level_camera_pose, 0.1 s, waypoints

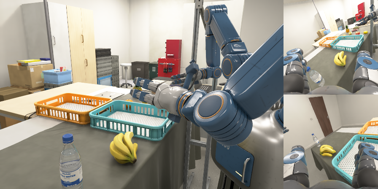R 212 197 1072, -92 8 -38, -33 36 87, 115, tips 0 -72 116, 15 70 117, -15 70 117. L 53 140 513, -37 7 93, 89 33 32, 115, tips 0 72 116, 15 -71 117, -15 -71 117. Camera 516, 0 26 96, 100 0 0
R553549518408508462467536587115t500500500i500500500m500500500 L513535378463507593589533532115t500500500i500500500m500500500

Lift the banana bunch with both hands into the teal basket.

R553556518 L514541378
